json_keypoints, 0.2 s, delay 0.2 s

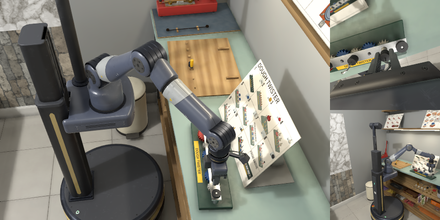R 433 -482 97, 0 -1 -100, -9 -100 1, 24. Base. Camera 192 -1176 1162, 7 70 -71, 99 -12 -2
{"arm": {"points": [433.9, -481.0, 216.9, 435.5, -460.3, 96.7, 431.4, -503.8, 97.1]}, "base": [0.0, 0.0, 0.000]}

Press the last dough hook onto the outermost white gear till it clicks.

{"arm": {"points": [434.3, -478.8, 216.9, 434.4, -470.0, 96.8, 432.6, -489.9, 97.0]}, "base": [0.0, 0.1, 0.000]}
